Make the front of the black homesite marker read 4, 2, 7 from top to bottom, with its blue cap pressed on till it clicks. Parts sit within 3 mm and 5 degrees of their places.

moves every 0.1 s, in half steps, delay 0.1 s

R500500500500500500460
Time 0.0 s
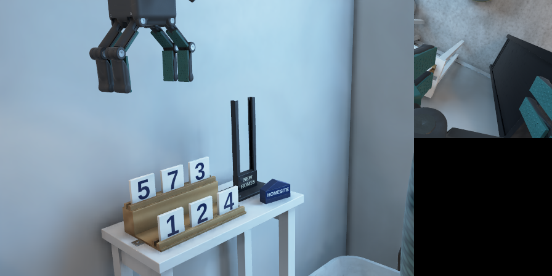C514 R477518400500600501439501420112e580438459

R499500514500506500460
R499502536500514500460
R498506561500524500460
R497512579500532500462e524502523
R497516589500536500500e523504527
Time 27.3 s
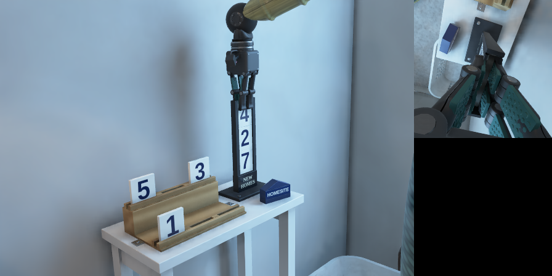C514 R522550551499600501433499574009e623453498

R498498498500500500534
hold
hold
R500488500
R500466500
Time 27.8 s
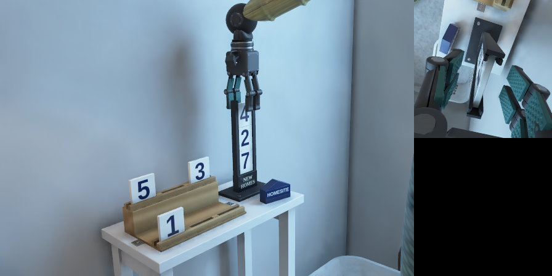C514 R522550551499600500433499574060e623453498

R503440494e511486484
R511422486500504498500e521480476
R528432473
R543456457500504500500
R553498449500506500500e557482470
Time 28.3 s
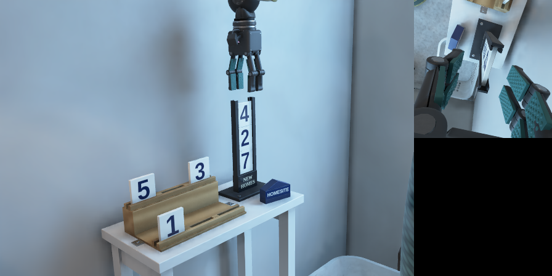C514 R524536549500600501434499575060e628448492

R552542451498508500500e550494483
R542576459498508500500e533500496
R530592469498508498500e515506507
R523600476500508498500e497510514
R516606483500508500500e486512518
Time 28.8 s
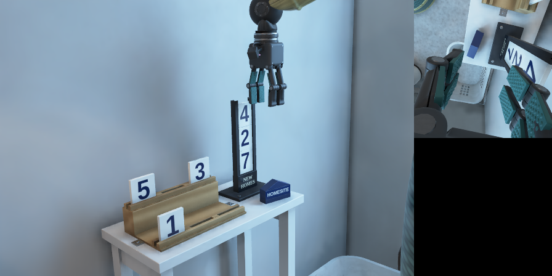C514 R537547536500600500439500579060e639447488

R512606488500506500500e477514524
R510606492500506500500e468518526
R505604493500508500500e462520527
R503600496500508500500e458522529
R503586496500506500500e461520525
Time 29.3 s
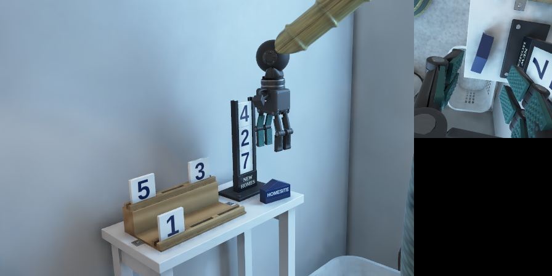C514 R541574534500600501444500583060e632451495

R502564498500504502500
R500538498
R500516498
hold
hold
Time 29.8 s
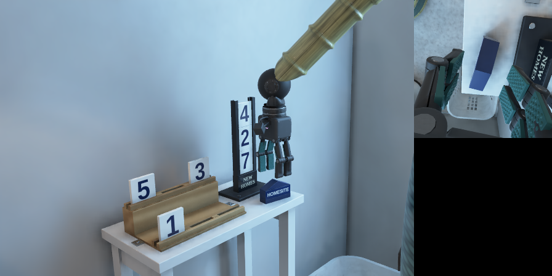C514 R541593533500600500448500585060e625455500

R502516500
R504536503
R501550504500502498500e476518520
R502552502
R500548500
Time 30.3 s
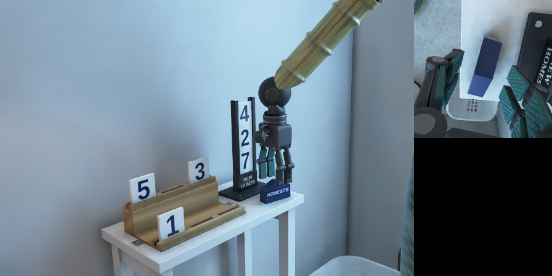C514 R541600534500600500448500586060e621457502

R500538500
R500520500
R500506498
hold
hold
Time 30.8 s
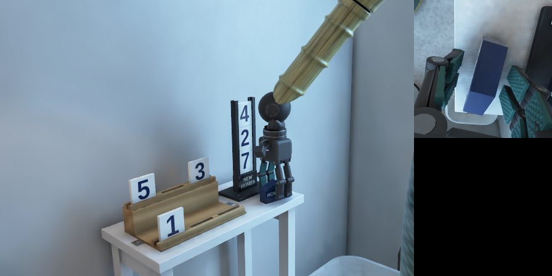C514 R542608534501600500449500586060e616460505

R500498500500500500460
R500498500500500500460
R500500500500500500460
R500500500500500500460
R500500500500500500474
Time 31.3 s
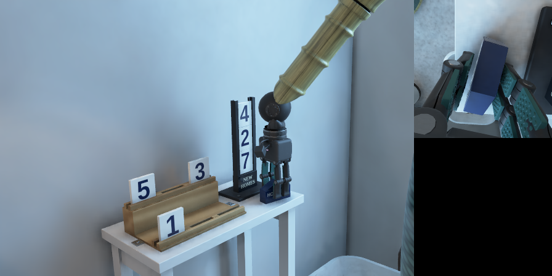C514 R542608534500600500448500586025e616460505

hold
R498496498
R498476498e519494496
R500452500
R500428500500498500500
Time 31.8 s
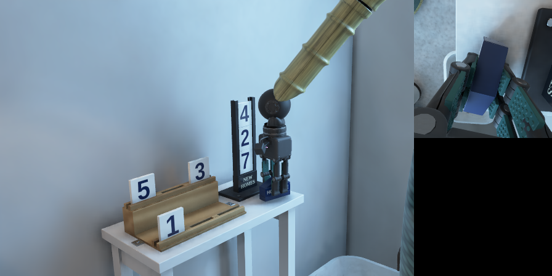C514 R542605534500600500448500586025e617460504

R498412500500494500500e550472473
R496400501500494500500e556476474
R495394503500494500500e550476471
R493394507500492500500e542478471
R488392510498492500500e535482476
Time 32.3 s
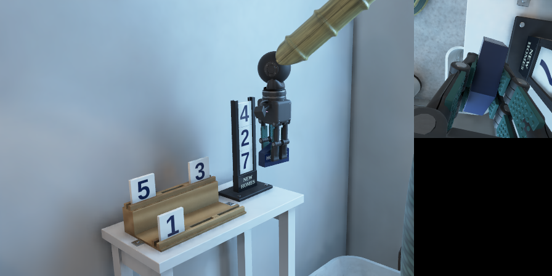C514 R541579535499600501444499583025e631452497

R485392513498492498500e527486479
R482394519500492498500e518488481
R477396522500492500500e509490485
R475398526500494500500e498490489
R469402535500494500500e485494495
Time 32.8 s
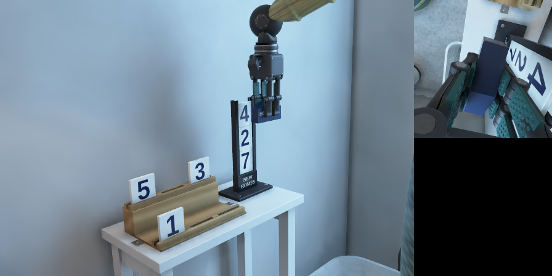C514 R536549540500600500438500578025e638449491

R462410539500492500500e471498501
R457430545500492500500e460504509
R457454545e454508516
R469488535502496500500e464510518
R482514521502496500500e479510514
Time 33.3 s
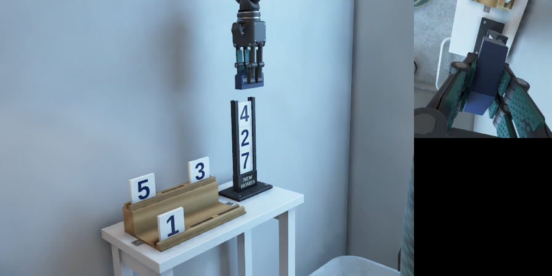C514 R526530551500600500434500575025e630449492

R492518509
R495510503
hold
hold
hold
R495504495
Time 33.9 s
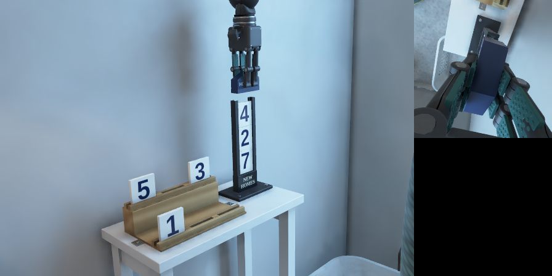C514 R524533553500600500433500574025e627450494

R489506492
R489510492
R493512495
R496512497498500500500
R498512498
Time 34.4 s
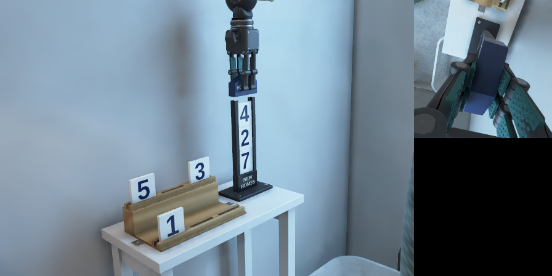C514 R522536551500600500433500574025e625450494

R500514498
R500514498
R500512498e501504506
R500512498e501504506
R500508500e499502504
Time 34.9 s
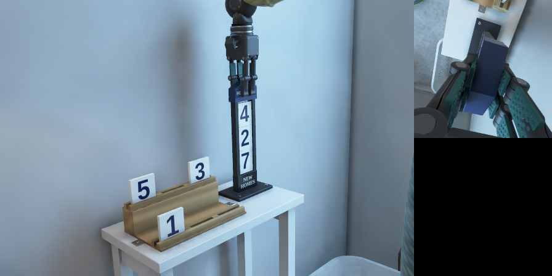C514 R522539551500600499433500574025e624451495

Re500502502
hold
hold
R500506498
R500512498
R500518498
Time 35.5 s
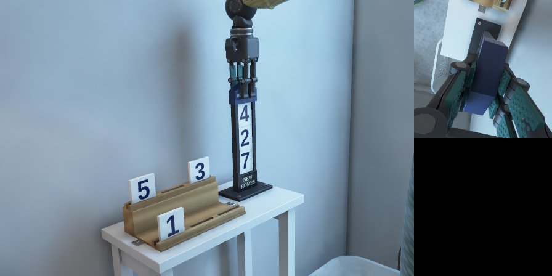C514 R522541551500600500432500574025e624451496

R500524500
hold
hold
R500516500
R500508500
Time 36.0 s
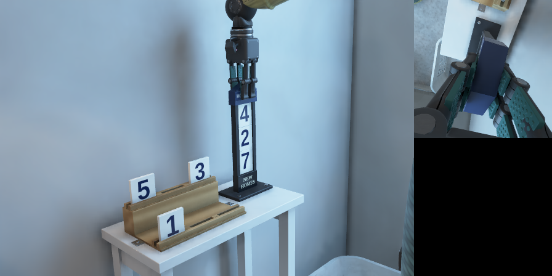C514 R522541551500600500432500574025e624451496

R500500500
R500494500
R500492500e503504505
Re503504505
hold
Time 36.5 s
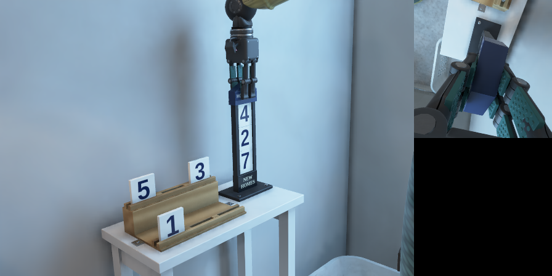C514 R522541551500600500432500574025e624451495

hold
R500492500500500500535
hold
hold
hold
hold
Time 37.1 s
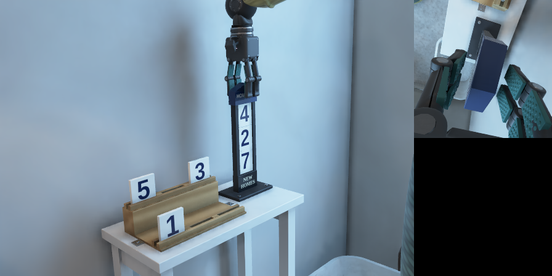C514 R522540551500600500432500574060e624451495

hold
R500490498
R500472498
R500450498e506492491
R498432498e506490489
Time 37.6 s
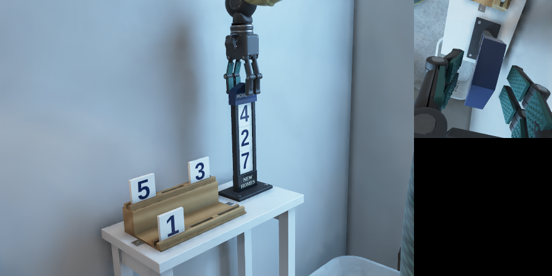C514 R522538551500600500432500574060e624450495

R506426491e512486482
R516430479e523482476
R531438465
R544454451
R544468449
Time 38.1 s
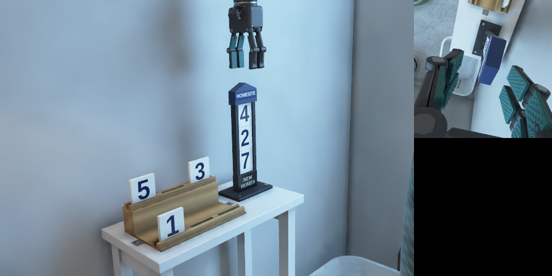C514 R525521548500600500432500574060e631446489

R534480460e543490480
R519490475
R508498491
hold
hold
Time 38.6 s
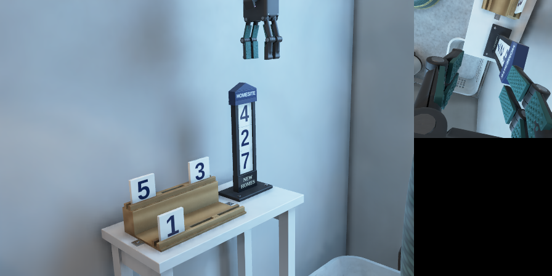C514 R534514538500600500433500574060e640443483

hold
hold
hold
hold
hold
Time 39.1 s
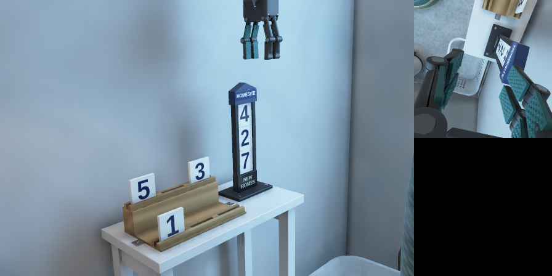C514 R534514538500600500433500574060e640443483

hold
hold
hold
hold
hold
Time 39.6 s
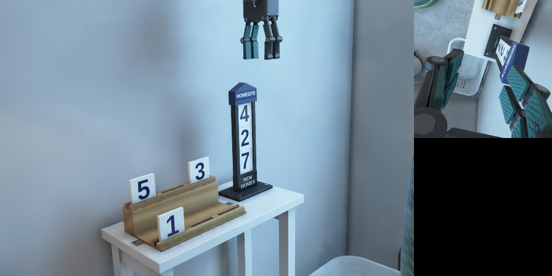C514 R534514538500600500433500574060e640443483

done
